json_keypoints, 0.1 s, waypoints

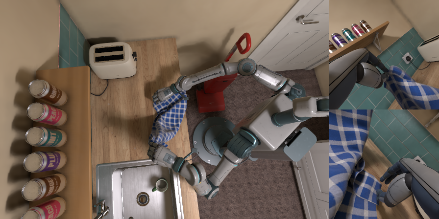R 567 321 209, 19 36 -91, 23 89 40, 23, tips 16 29 120, 21 66 123, 4 68 123, -12 70 120, -28 72 108. L 364 529 500, 61 21 -77, -72 -25 -64, 0, tips 18 -51 120, 20 -63 122, 3 -47 122, -13 -52 119, -27 -54 107. Camera 313 505 1358, 16 -15 -98, -68 -74 0
{"right": {"points": [544.2, 277.6, 318.5, 562.2, 301.8, 200.4, 572.3, 339.8, 217.5], "thumb": [15.8, 28.9, 120.4], "index": [21.1, 65.5, 122.6], "middle": [4.1, 68.0, 122.5], "ring": [-12.4, 70.4, 119.6], "little": [-27.9, 72.0, 107.9]}, "left": {"points": [290.6, 504.4, 592.3, 356.4, 526.5, 494.0, 370.9, 531.5, 506.8], "thumb": [17.8, -50.6, 119.5], "index": [20.2, -63.2, 122.4], "middle": [3.1, -46.9, 121.6], "ring": [-12.5, -52.4, 119.3], "little": [-27.1, -54.0, 107.0]}}

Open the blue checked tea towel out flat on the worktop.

{"right": {"points": [544.1, 278.3, 307.3, 561.4, 299.4, 187.8, 573.1, 343.7, 207.7], "thumb": [14.6, 25.1, 121.6], "index": [21.1, 69.8, 122.5], "middle": [4.1, 70.3, 122.6], "little": [-27.8, 71.9, 108.2]}, "left": {"points": [289.9, 504.5, 591.9, 355.8, 526.6, 493.6, 370.3, 531.6, 506.4], "thumb": [20.2, -73.8, 104.1], "index": [20.1, -46.1, 117.3], "middle": [4.8, -40.5, 117.6], "ring": [-12.5, -52.7, 119.3], "little": [-27.1, -54.0, 107.4]}}
